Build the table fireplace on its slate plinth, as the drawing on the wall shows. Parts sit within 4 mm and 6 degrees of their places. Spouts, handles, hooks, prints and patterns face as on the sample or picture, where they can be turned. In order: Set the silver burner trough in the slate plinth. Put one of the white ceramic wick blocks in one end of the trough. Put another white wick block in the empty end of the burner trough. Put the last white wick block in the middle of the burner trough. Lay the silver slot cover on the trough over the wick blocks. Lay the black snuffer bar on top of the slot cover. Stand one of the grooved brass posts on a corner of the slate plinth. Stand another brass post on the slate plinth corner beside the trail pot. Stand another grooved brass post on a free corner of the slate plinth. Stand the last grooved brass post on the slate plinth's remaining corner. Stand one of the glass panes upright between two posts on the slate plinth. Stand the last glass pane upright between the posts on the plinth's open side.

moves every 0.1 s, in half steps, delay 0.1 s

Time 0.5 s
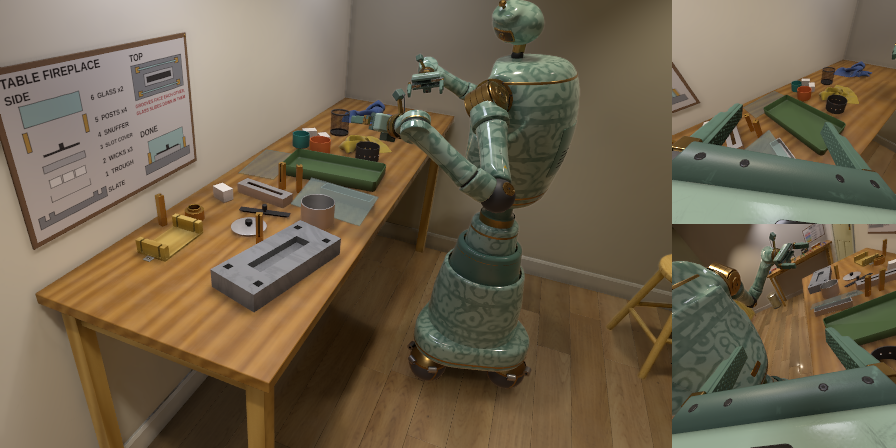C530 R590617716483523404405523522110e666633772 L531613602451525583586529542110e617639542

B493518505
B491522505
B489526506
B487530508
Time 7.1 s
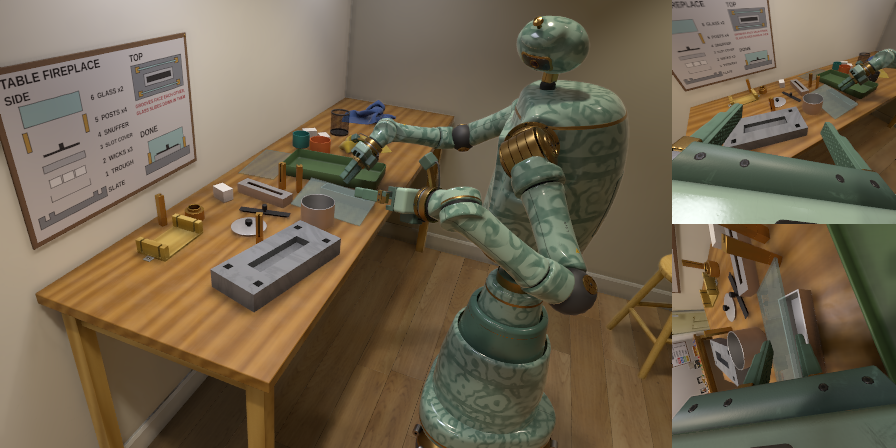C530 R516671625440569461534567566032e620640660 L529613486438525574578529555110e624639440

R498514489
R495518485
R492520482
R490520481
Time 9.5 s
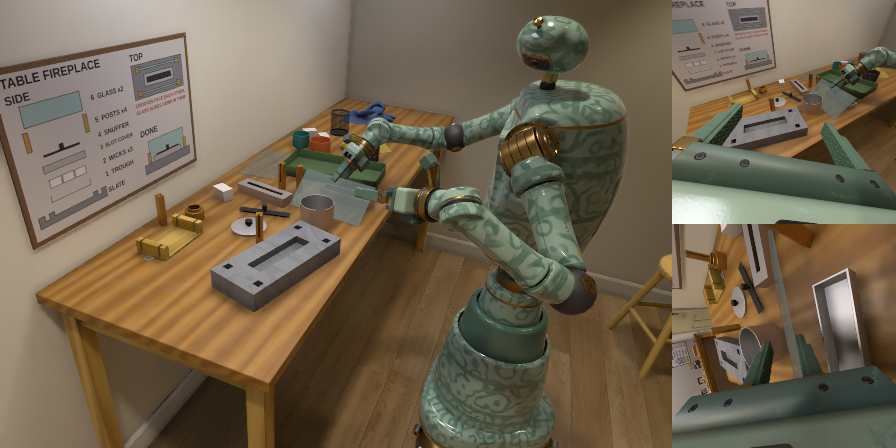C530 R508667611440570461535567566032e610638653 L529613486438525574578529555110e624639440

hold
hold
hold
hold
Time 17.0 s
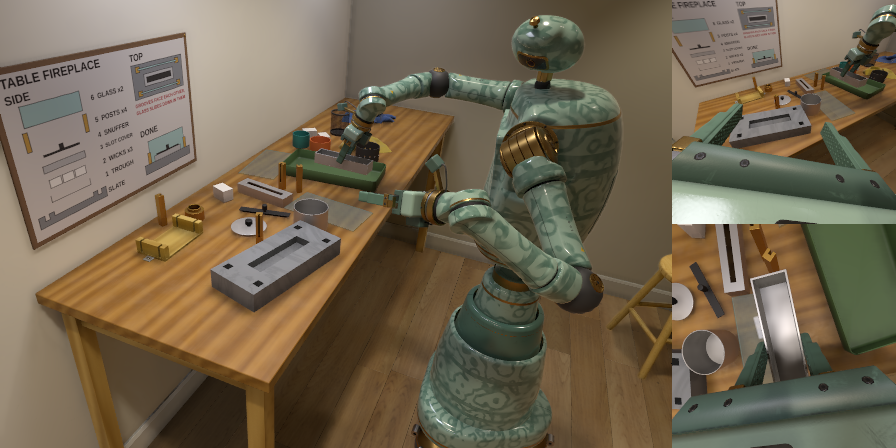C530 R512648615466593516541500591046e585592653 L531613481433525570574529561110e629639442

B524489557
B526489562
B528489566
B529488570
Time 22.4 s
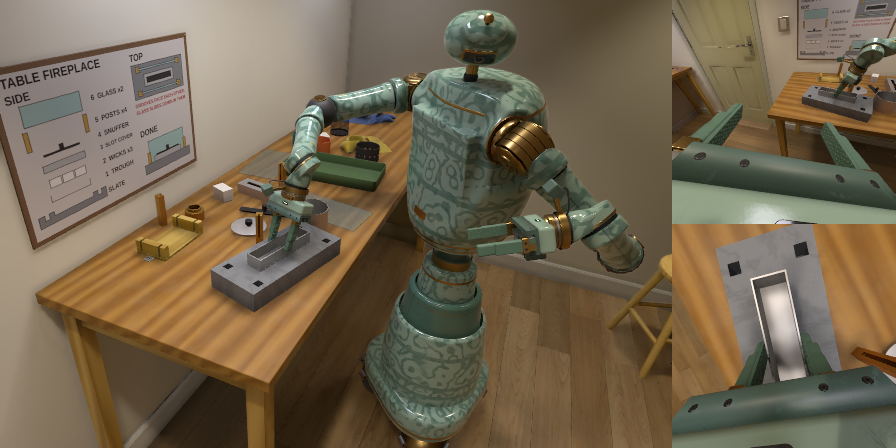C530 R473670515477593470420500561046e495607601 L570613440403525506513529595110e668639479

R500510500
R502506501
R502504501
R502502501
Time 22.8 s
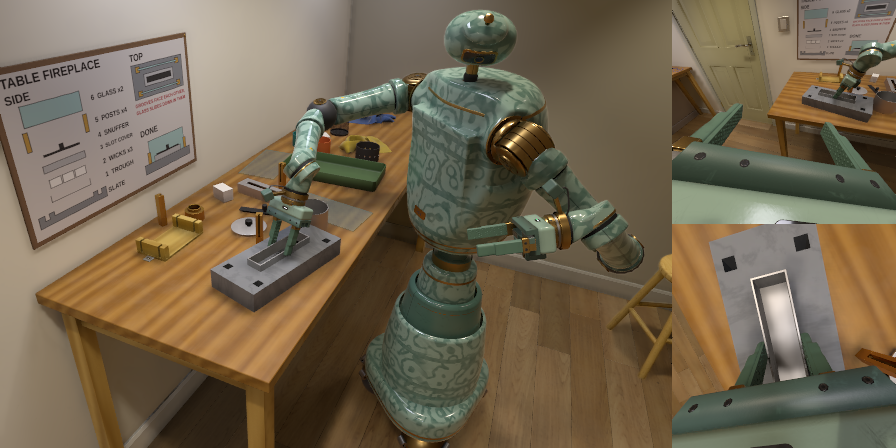C530 R473673514477593470420500561046e495609601 L570613440403525506513529595110e668639479

hold
hold
R502500501500500500518
hold
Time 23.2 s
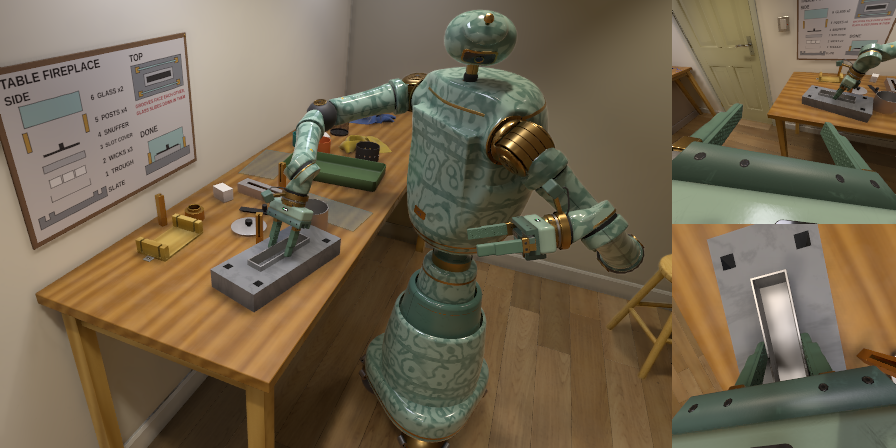C530 R473674514477593470420500561046e495609601 L570613441403525506513529595110e668639479

hold
hold
R499492502
R499478502
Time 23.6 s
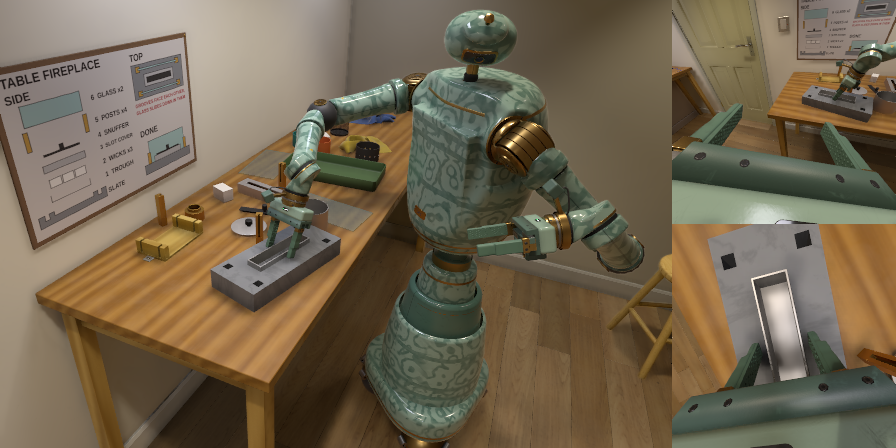C530 R473673514477593470420500561064e495609601 L570613440403525506513529595110e668639479

R499464502500504500500
R496454505500510500500
R480448518499518502500
R462448537497528501500
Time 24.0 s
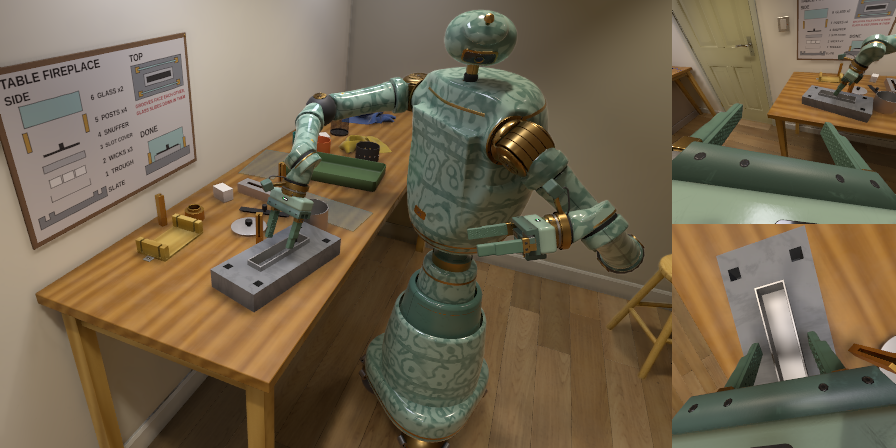C530 R472665515475593471424500565064e494605602 L570613440403525506513529595110e668639479

R448456553497534501500
R440468563499536502500
R434482567499536502500
R434490567499536504500
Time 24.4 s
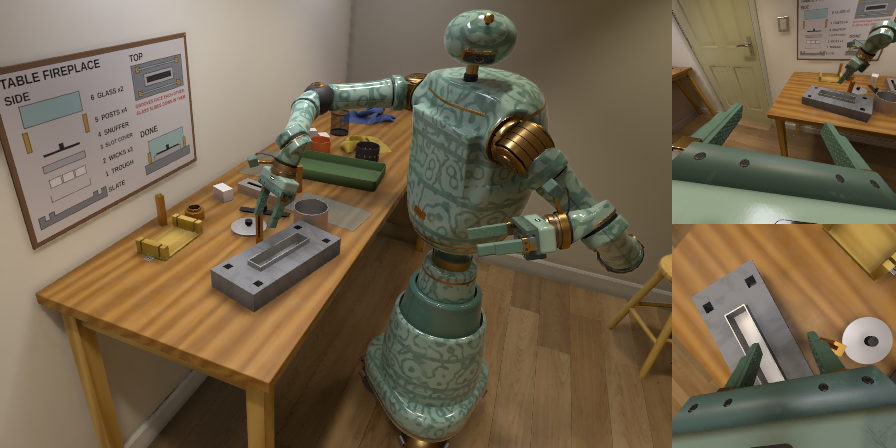C530 R460657527467592477443500582064e492599609 L570613441403525506513529595110e668639479

R435496570499536504500
R436498572499536504500
R438498573499536502500
R442498574501536503500
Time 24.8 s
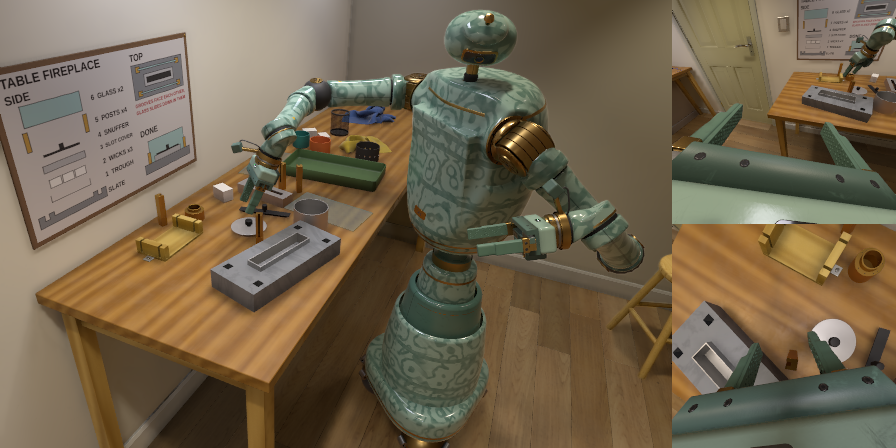C530 R444656545460591488471500596064e490598620 L570613441403525506513529595110e668639479

R445500578500536504500
R448500581500536504500
R452498582501534503500
R456498584499534502500
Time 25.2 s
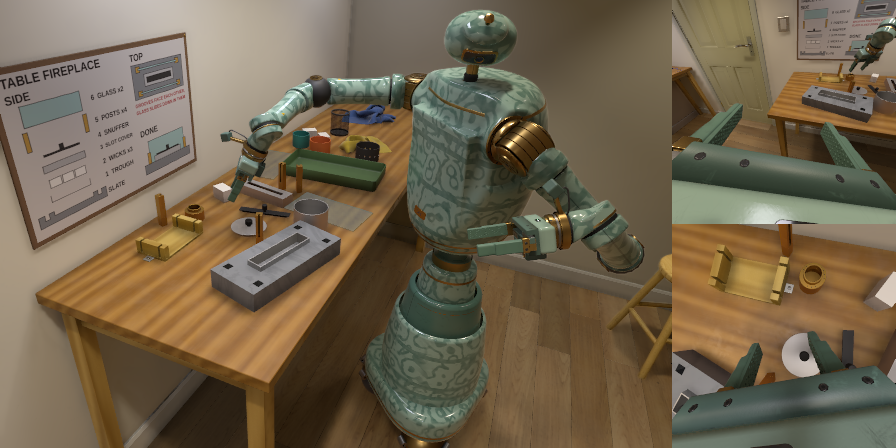C530 R433656563456590499498500600064e490598627 L570613441403525506513529595110e668639479

R459498587500536504500
R462498588500536504500
R467498588501536503500
R471500589501536503500
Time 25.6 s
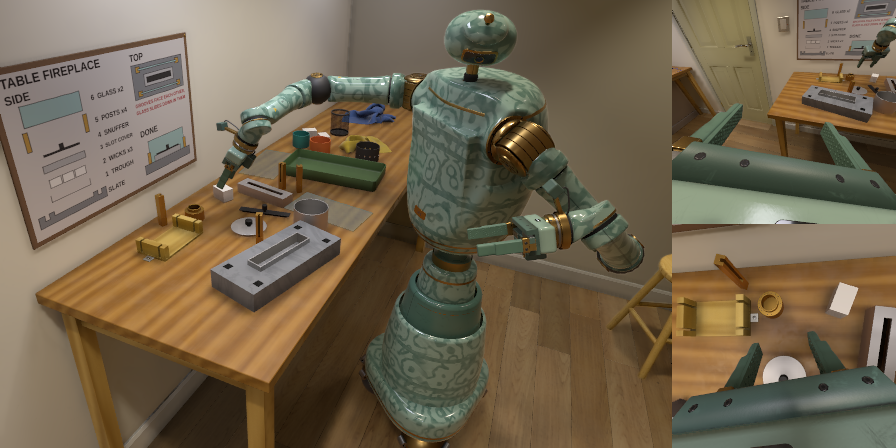C530 R425656580455589510522500598064e490598633 L570613441403525506513529595110e668639479

R471504589501536503500
R472508590501536503500
R474518586503536503500
R475530583503536503500
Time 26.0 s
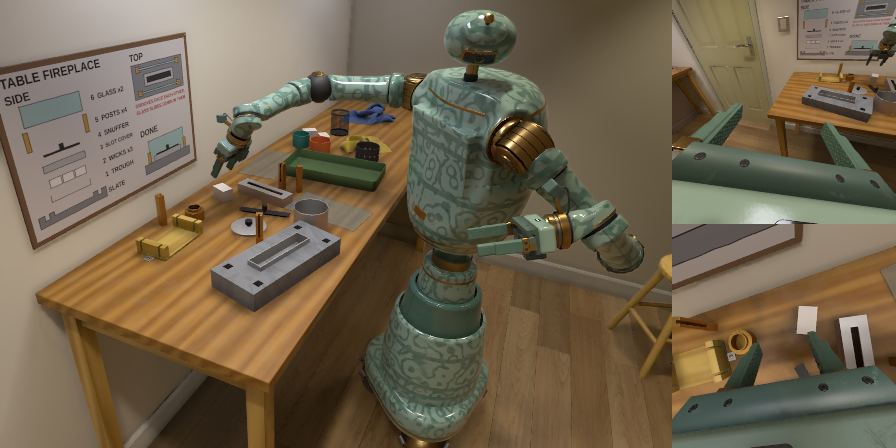C530 R418658602459588525551500586064e491599639 L570613441403525506513529595110e668639479

R482540566503532503500
R490546543501526503500
R496546522502518501500
R499536508502508501500
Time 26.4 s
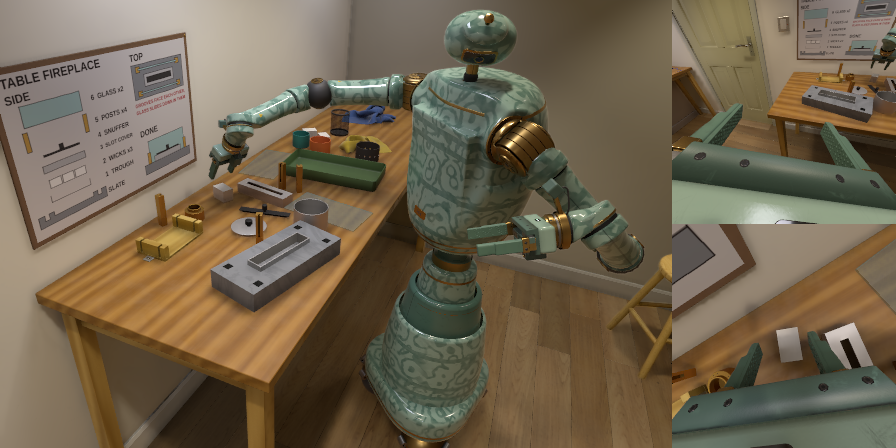C530 R415668613464587534568500574064e491604637 L570613441403525506513529595110e668639479

R500524500
hold
hold
hold
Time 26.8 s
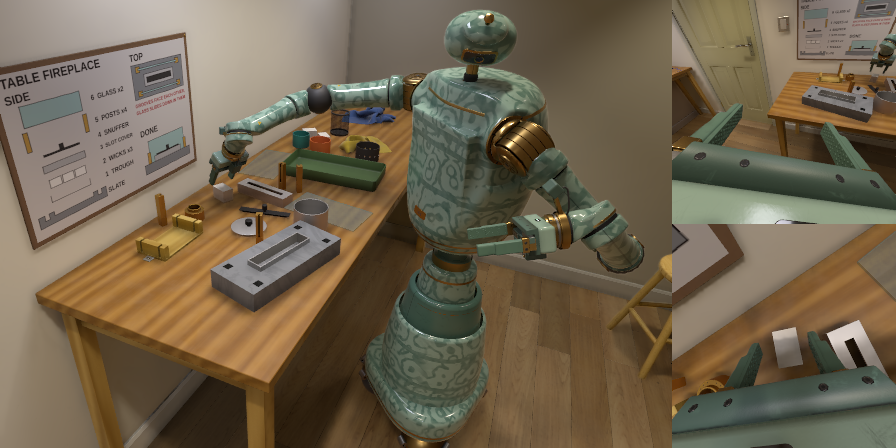C530 R415672613464587534568500573064e491606636 L570613441403525506513529595110e668639479

R503516499500502500497
R505532498500502500497
R503536497
R500528500
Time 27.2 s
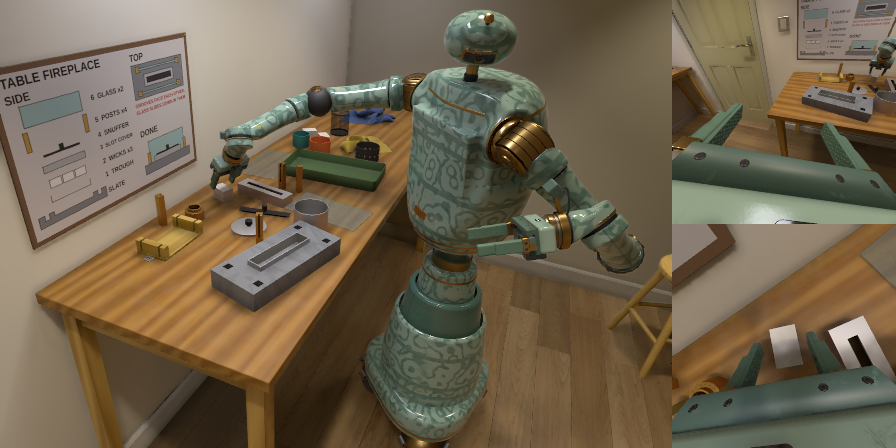C530 R415677612464587535569499573061e492609634 L570613441403525506513529595110e668639479

R502514501
hold
hold
hold
R500500500500500500469
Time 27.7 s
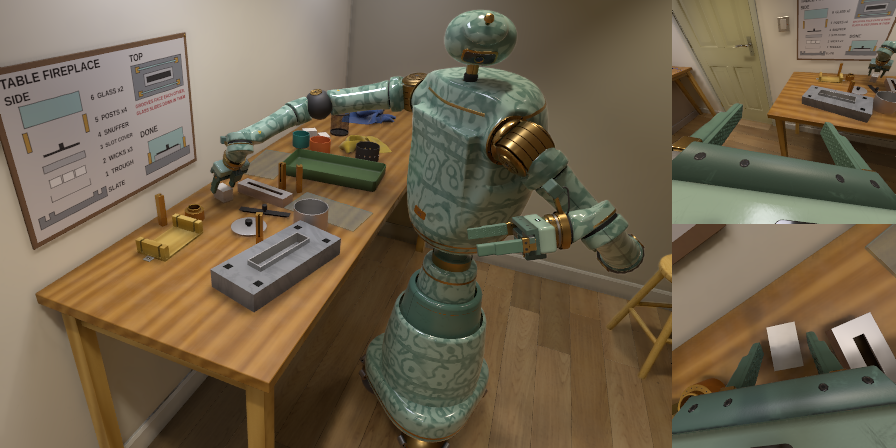C530 R416679612464587535569499573061e492610633 L570613441403525506513529595110e668639479

hold
hold
hold
R500496500
R500484500499500502492
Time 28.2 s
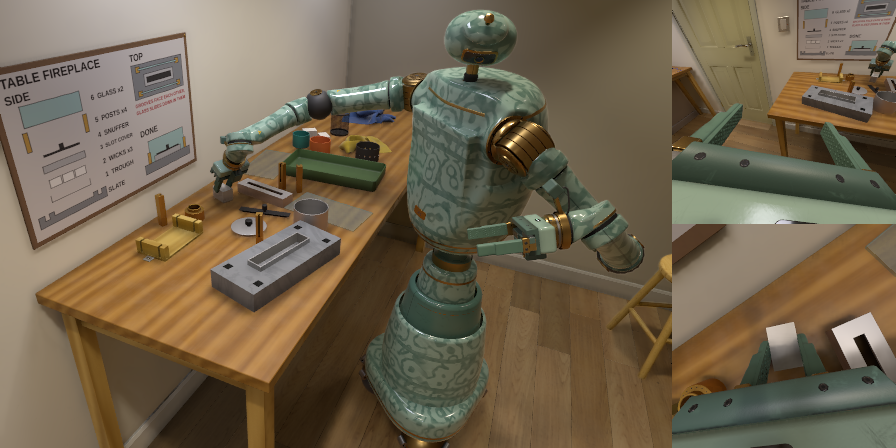C530 R416679612464587535569499573037e492610633 L570613441403525506513529595110e668639479

R500468500499496502500
R501448496500486500500
R505434487501478498500
R513426471500472500500
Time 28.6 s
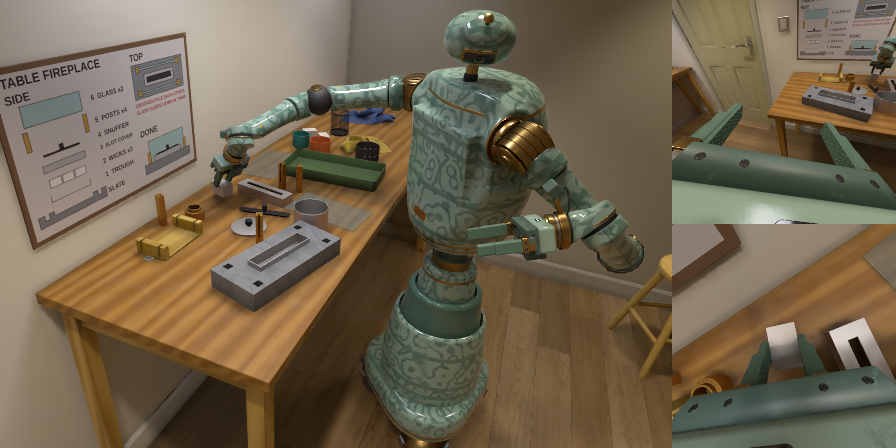C530 R416670612461586532563500577037e492604639 L570613441403525506513529595110e668639479

R520426454500468500500
R525434439500466500500e500458513
R530446426498464499500
R534458421501464498500
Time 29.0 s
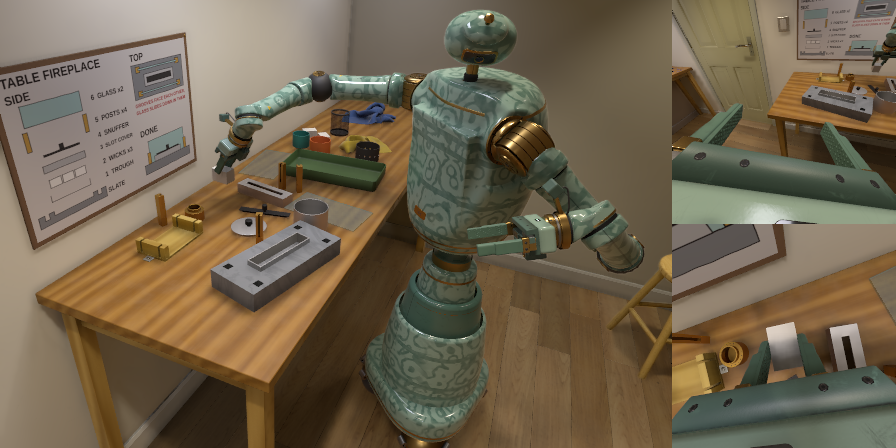C530 R420655600454586521542500591037e492595643 L570613441403525506513529595110e668639479

R536468415501466498500
R538478412500466500500
R538484410499464502500
R540488412498464499500
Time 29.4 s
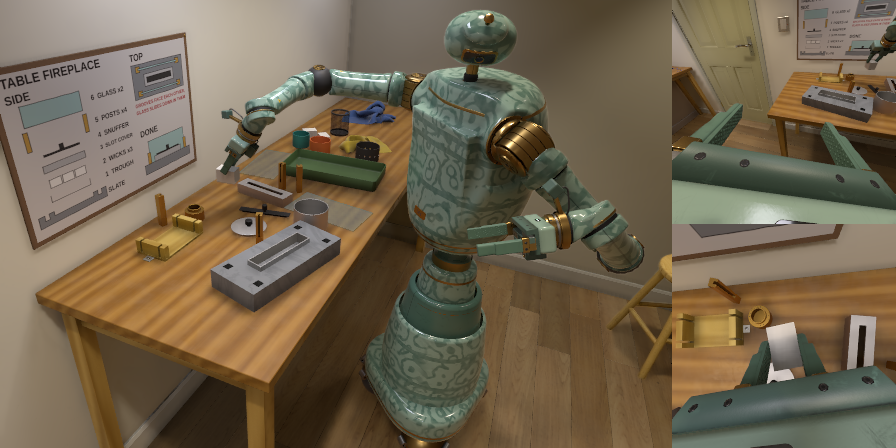C530 R427649583451586510519500598037e491593639 L570613441403525506513529595110e668639479

R540492410498466499500
R541496409500466500500
R540498410500464500500
R540498410500464500500
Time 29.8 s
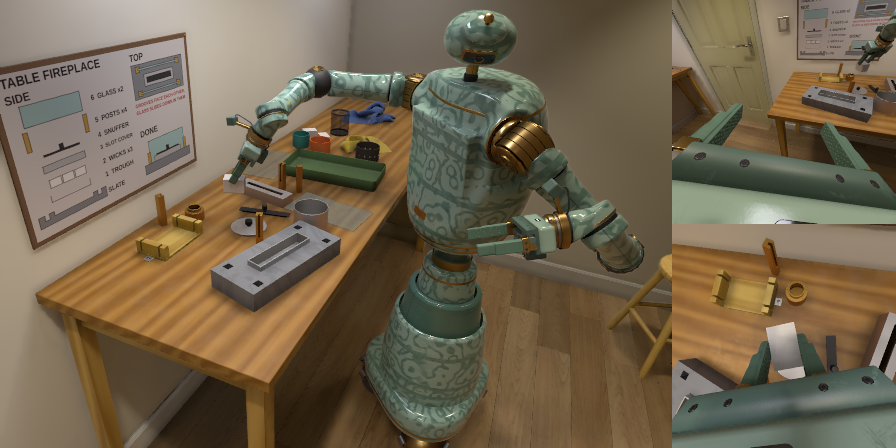C530 R437648561450586495489500599037e490593630 L570613441403525506513529595110e668639479

R542500411500466500500
R543500409498466499500
R540500410498464499500
R542500411500464500500
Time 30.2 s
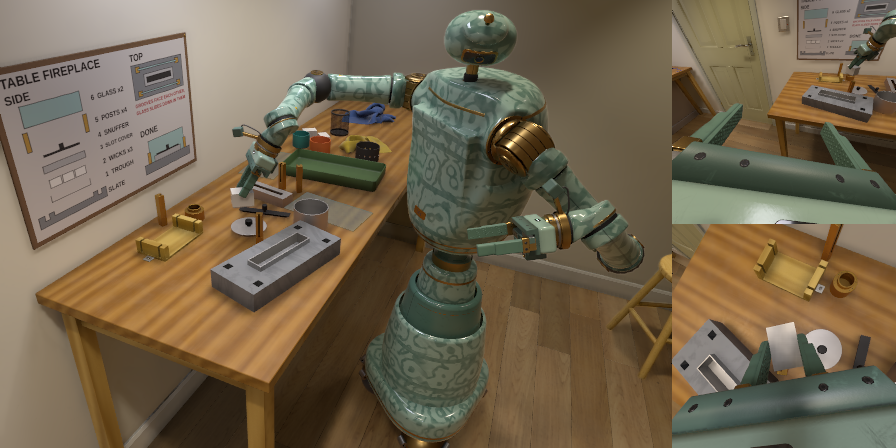C530 R446648541454587482463500593037e490594619 L570613441403525506513529595110e668639479

R542502411499466502500
R543502409497464501500
R542504411498464499500
R542508417500466500500
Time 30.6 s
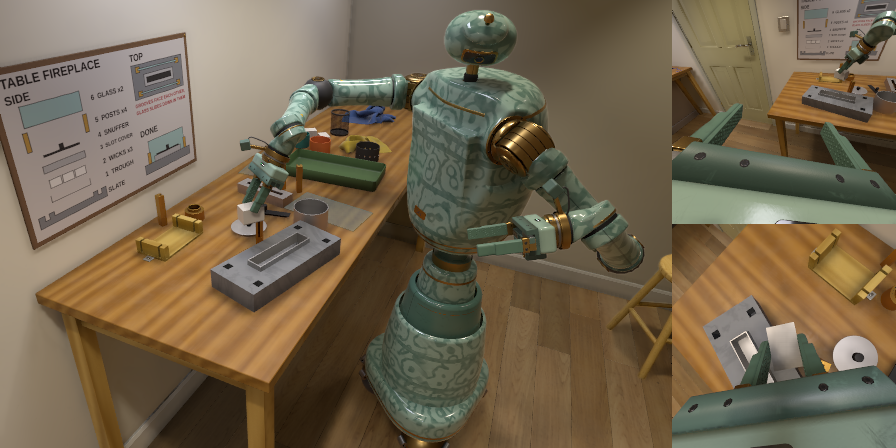C530 R454649523459586471442500581037e492596610 L570613440403525506513529595110e668639479

R540512421500468500500
R533518435498474499500
R524524453497478501500
R514528475499486502500
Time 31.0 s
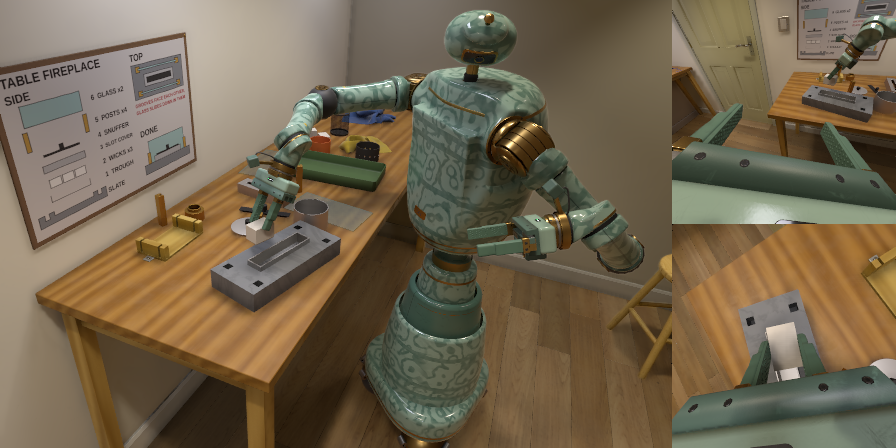C530 R462652506467587462424500565037e495599597 L570613440403525506513529595110e668639479

R505526493
R500516500
hold
hold
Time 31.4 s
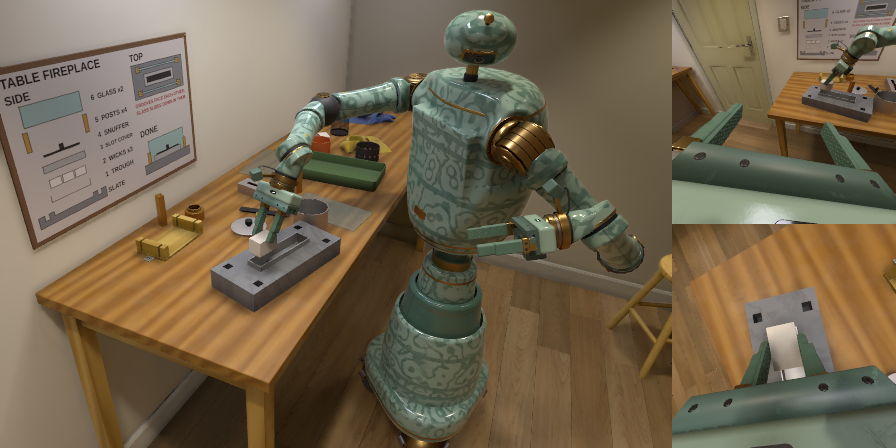C530 R464657502469586460420500560037e497603594 L570613441403525506513529595110e668639479

hold
R501504503
R500510504501500498500
R501510503
R502508501
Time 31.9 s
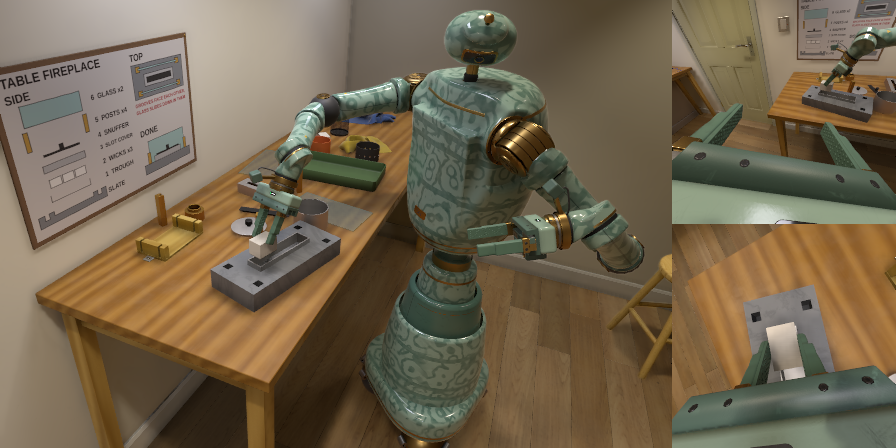C530 R464659503470587460420500560037e497603595 L570613441403525506513529595110e668639479

R502508501
R500510500
R500514500
R502520501
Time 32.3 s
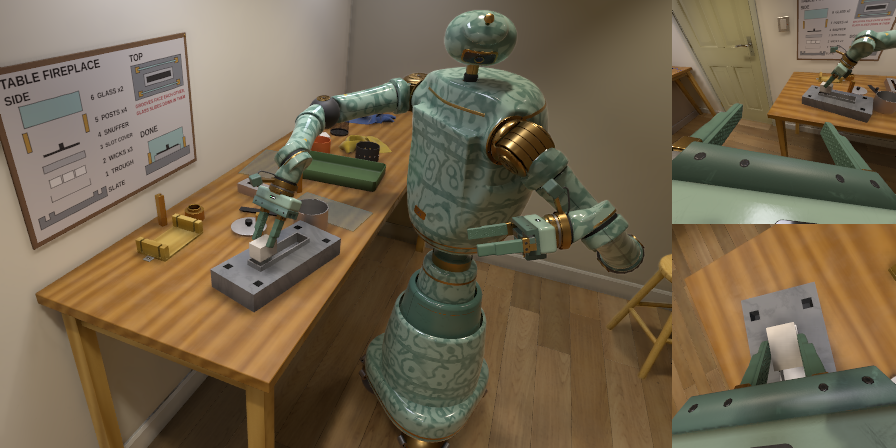C530 R464662503470587460420500560037e497605594 L570613441403525506513529595110e668639479

R502526501
R502530501
R499528502
R499520502
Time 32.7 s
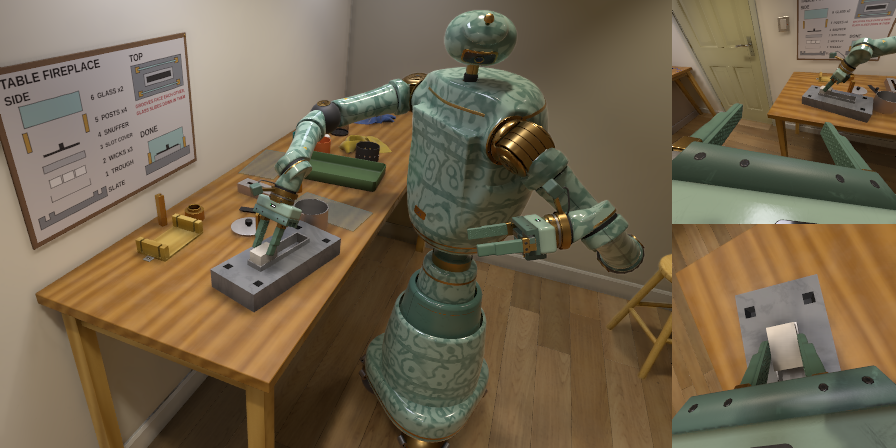C530 R464667503470587460420500560037e498608594 L570613440403525506513529595110e668639479

R502514501
R502508501
hold
hold
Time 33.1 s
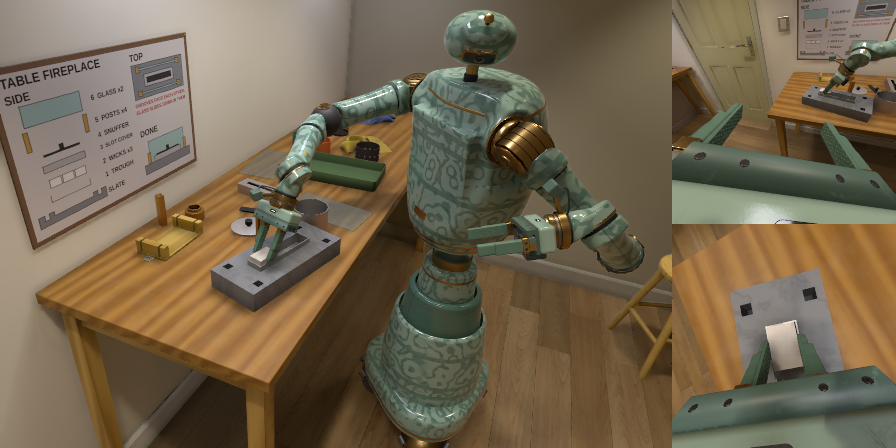C530 R464670503470587460420500560037e499610593 L570613441403525506513529595110e668639479

R499500502500500500525
hold
R500500500
hold
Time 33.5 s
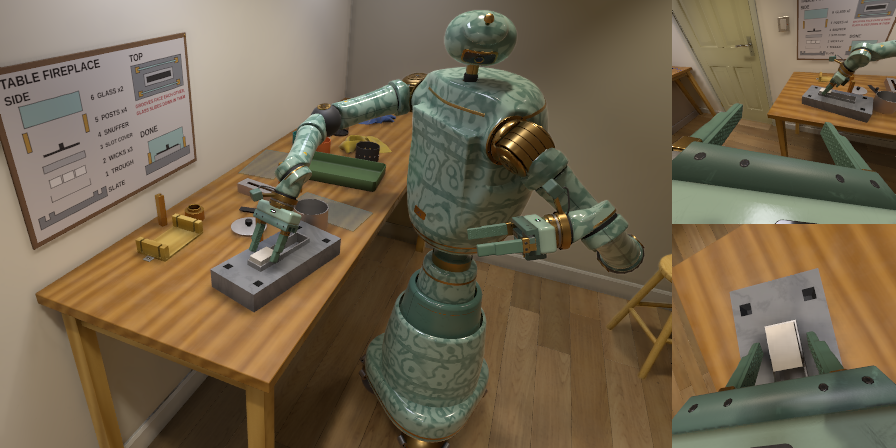C530 R464670503470587460420500560062e499610594 L570613441403525506513529595110e668639479

R502492501
R500478500
R500458500
R502438501
R502430501
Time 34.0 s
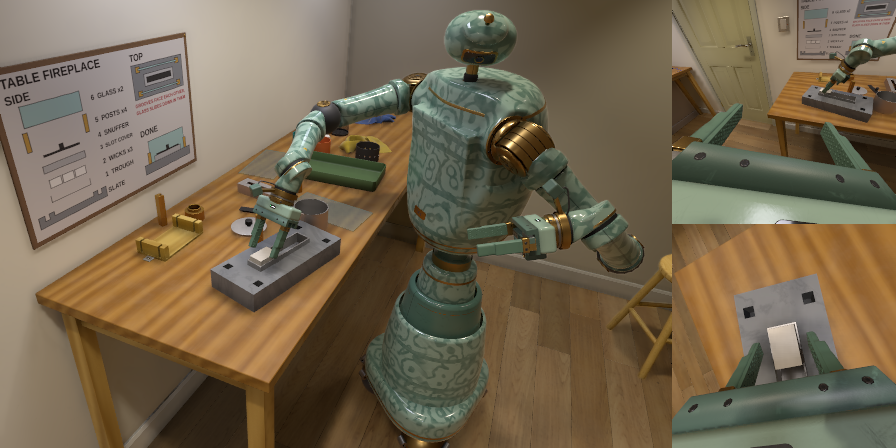C530 R464665503470587460420500560062e498607594 L570613441403525506513529595110e668639479

R500434500
R499460502
R500500500
R500518500
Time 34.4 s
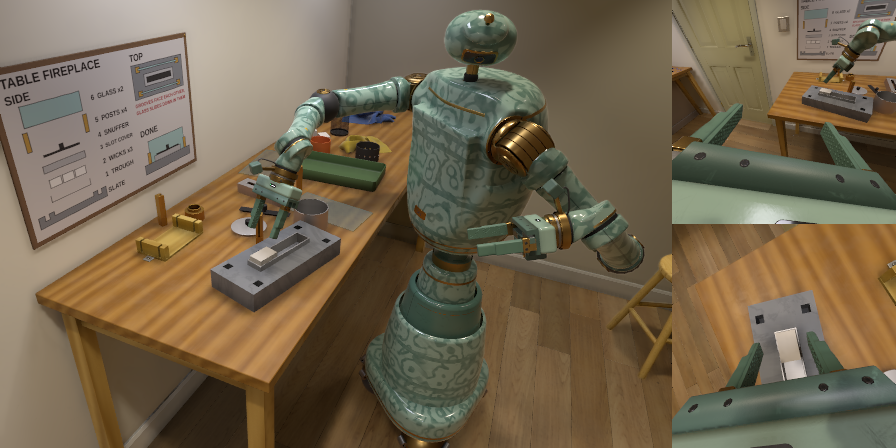C530 R464653503470587460420500560062e496600595 L570613441403525506513529595110e668639479

hold
hold
hold
B499498499
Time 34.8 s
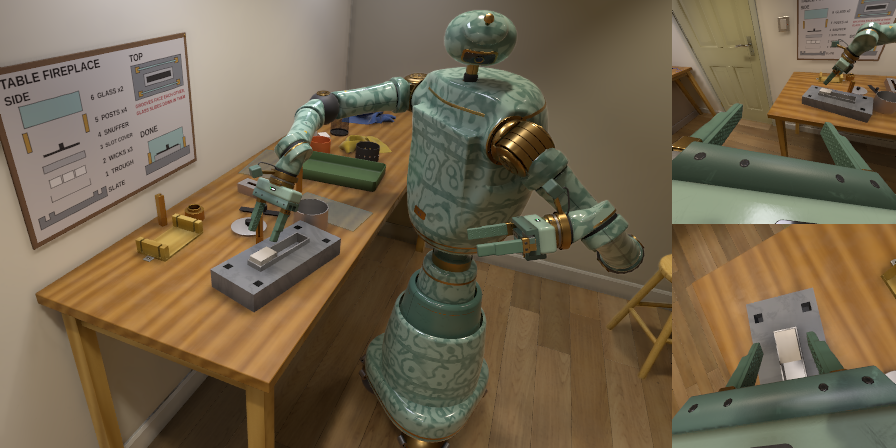C530 R464655503470587460420500560062e497601595 L570613441403525506513529595110e668639479

B495493495
B489485489
B483478483
B478471478
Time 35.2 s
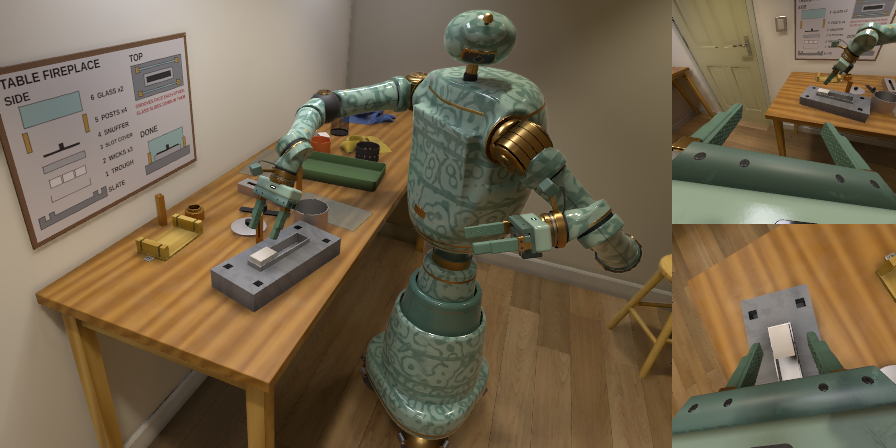C530 R463655511469587461422500562062e499601605 L568613446404525508515529595110e667639484

B475466474
B472463472
B470460470
B469459469
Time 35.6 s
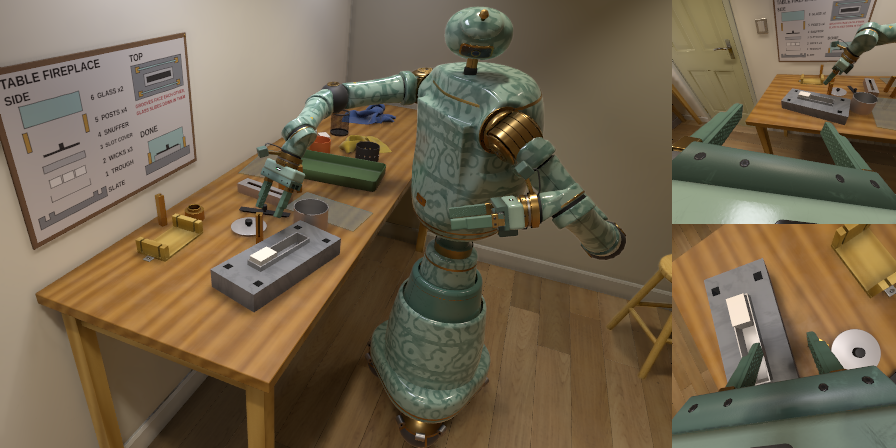C530 R464655542466587464427500568062e507601634 L563613469405525516523529593110e664639499

B469460469
B471462471
B474465474
B477470477
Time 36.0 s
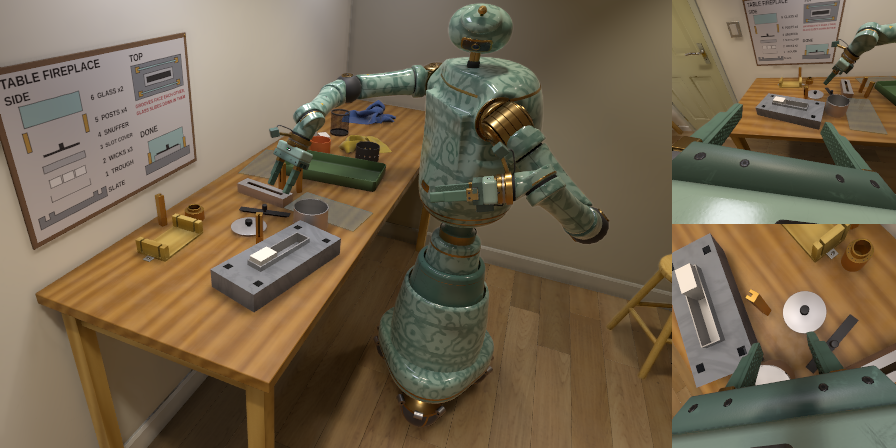C530 R467655573463587466433500574062e516601657 L560613492406525524530529591110e663639511

B482476481
B488483487
B493491493
hold
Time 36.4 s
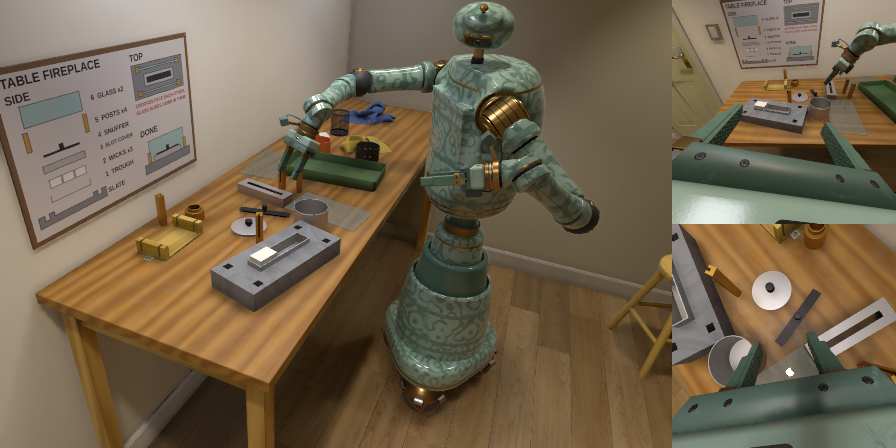C530 R470655594461586468437500578062e524601675 L559613508408525529536529589110e663639521

hold
hold
hold
hold
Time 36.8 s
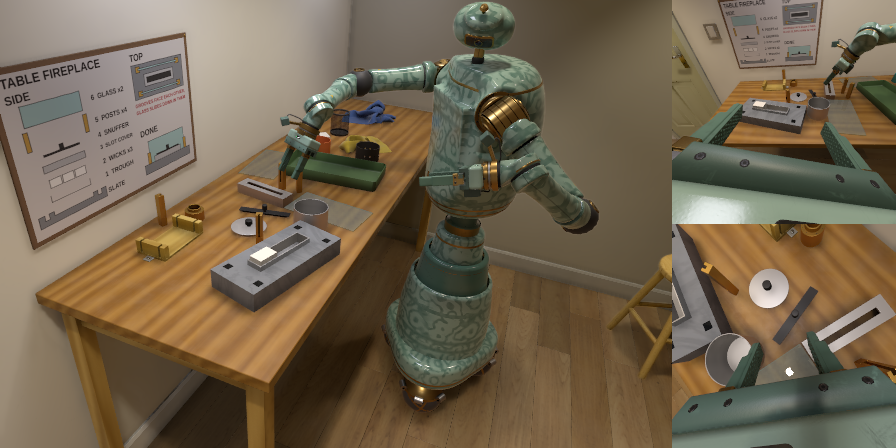C530 R471655595461587469438500578062e525601676 L558613508408525529536529589110e663639521

hold
hold
R501498520
R502496546500502500500
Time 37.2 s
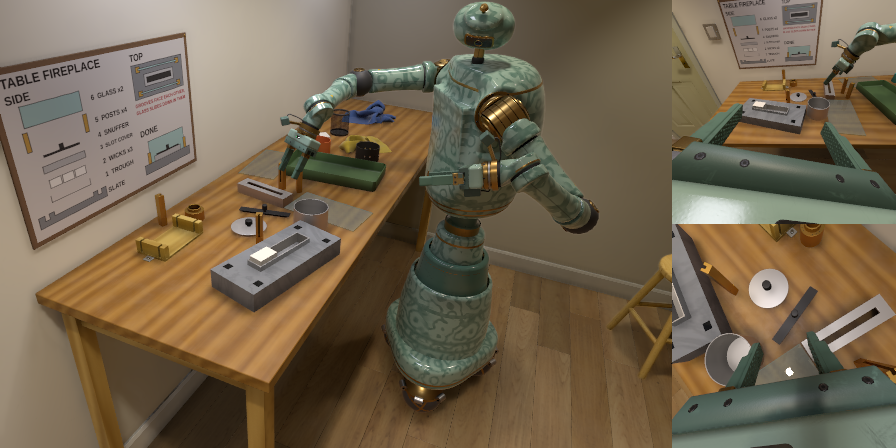C530 R471655595461587469438500578062e525601678 L558613508408525529536529589110e663639521

R504496570500504500500
R504496587500506500500
R503498599500506500500
R505498607500506500500
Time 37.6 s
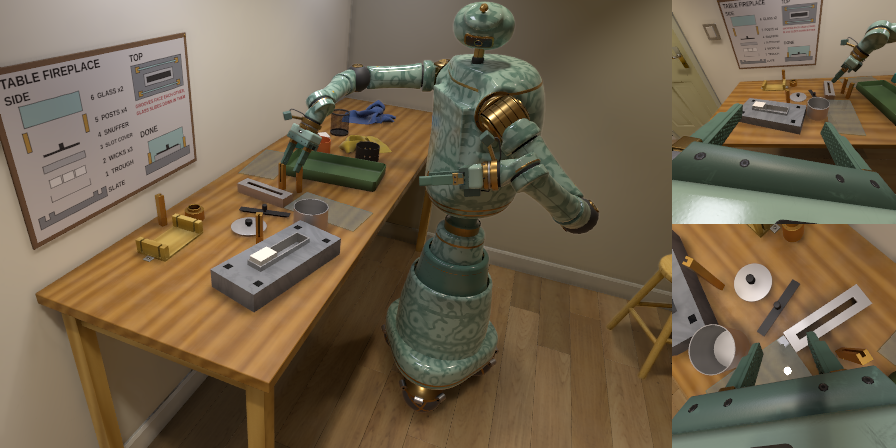C530 R471654609460586470440500580062e524600691 L558613509408525529536529589110e663639521

R506498609501506498500
R504500608501506498500
R504500608500506500500
R505500607500506500500
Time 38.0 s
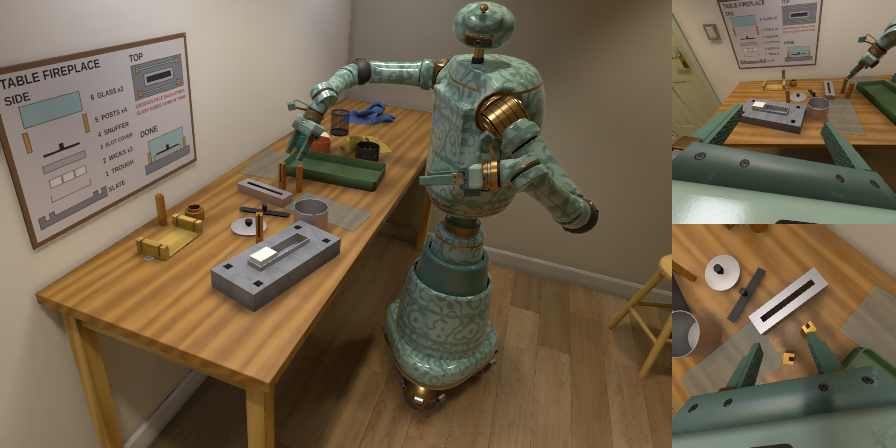C530 R472654636458586472444500583062e530600717 L558613509408525529536529589110e663639521

R505500607501506498500
R504500608501506498500
R504500608500506500500
R505500607500506500500
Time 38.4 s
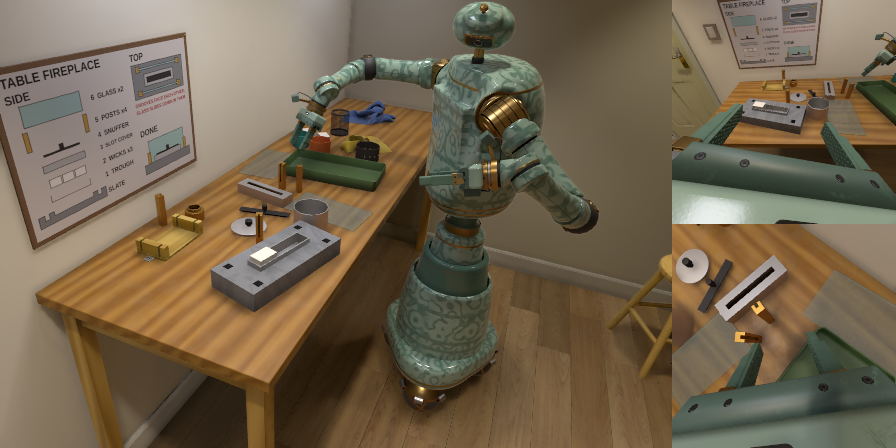C530 R473654659457586474448500585062e539599735 L558613509408525529536529589110e663639521

R505498607
R507498607503506499500
R505500607
R505500607500506500500
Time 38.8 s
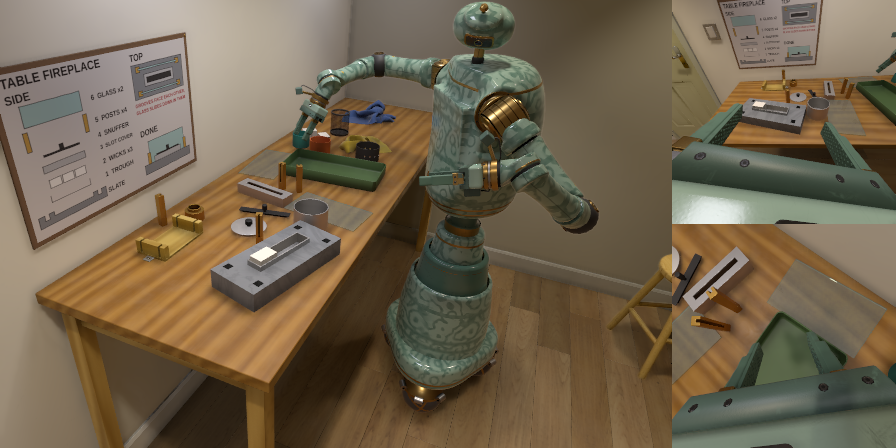C530 R475654680456587476451500587062e549599746 L558613509408525529536529589110e663639521

R504500608500508500500
R505500607500506500500
R505500605500506500500
R505500607500506500500
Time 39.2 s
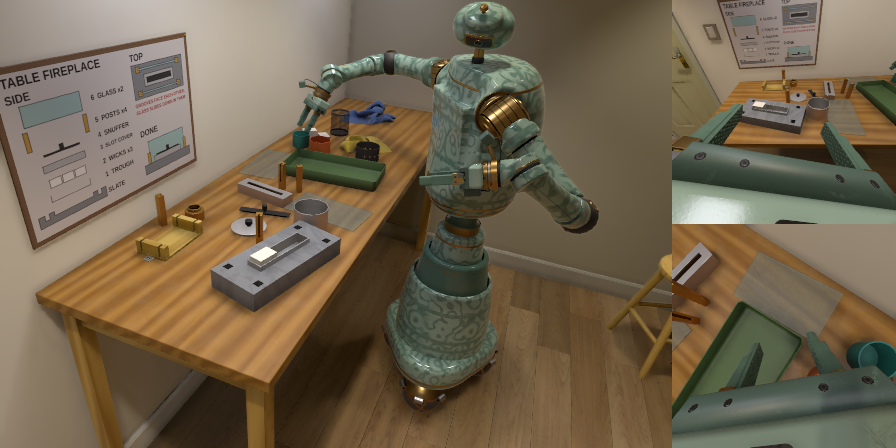C530 R476654704455586477455500589062e561598755 L558613509408525529536529589110e663639521

R505500607500506500500
R505502607500506500500
R505504607500506500500
R505506607503506499500
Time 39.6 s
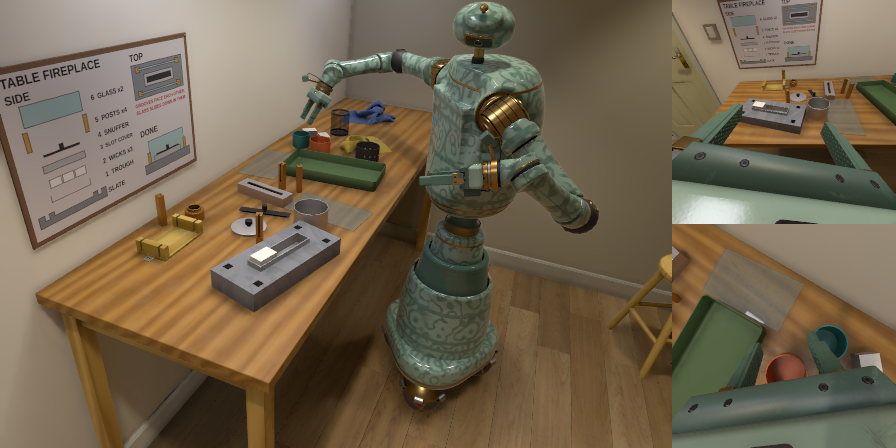C530 R477654728454586479459500591062e571598760 L558613509408525529536529589110e663639521

R505510607503506499500
R503518604500506500500
R504526598500506500500
R505534589500506500500
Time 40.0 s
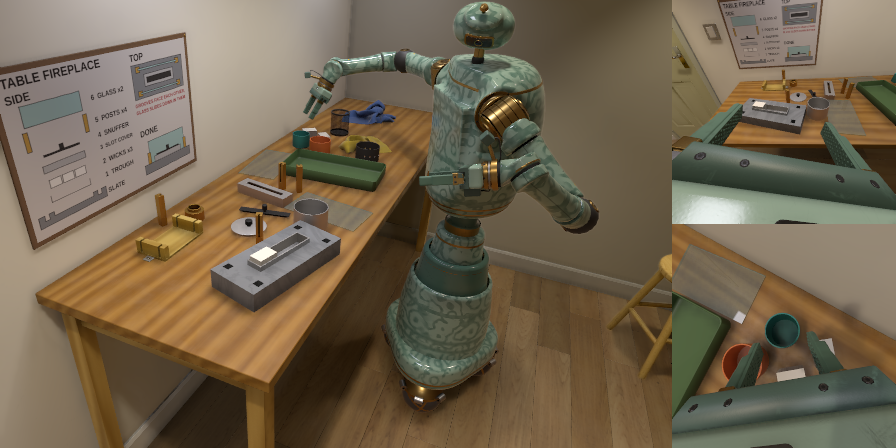C530 R478657751454587481463500593062e575598762 L558613509408525529536529589110e663639521

R502544567502506501500e489504496
R501550543502504501500
R500544522
R502536507
